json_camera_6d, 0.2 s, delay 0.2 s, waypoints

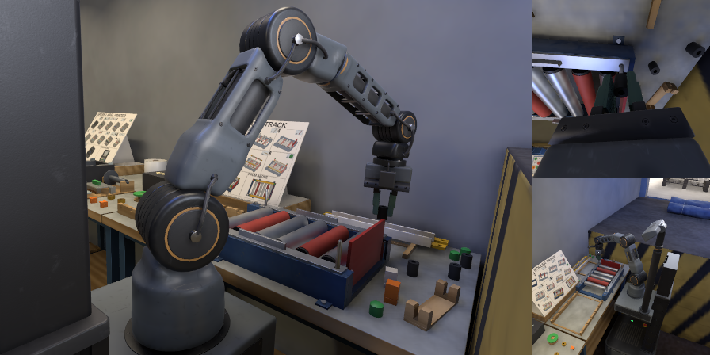R 270 73 718, -6 98 17, 92 12 -36, 20. Base. Camera 299, 6 -98 -17
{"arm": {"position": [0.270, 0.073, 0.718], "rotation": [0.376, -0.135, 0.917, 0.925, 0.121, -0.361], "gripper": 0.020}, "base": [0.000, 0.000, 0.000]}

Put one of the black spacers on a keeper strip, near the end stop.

{"arm": {"position": [0.268, 0.101, 0.723], "rotation": [0.376, -0.138, 0.916, 0.925, 0.121, -0.361], "gripper": 0.000}, "base": [0.000, 0.000, 0.000]}
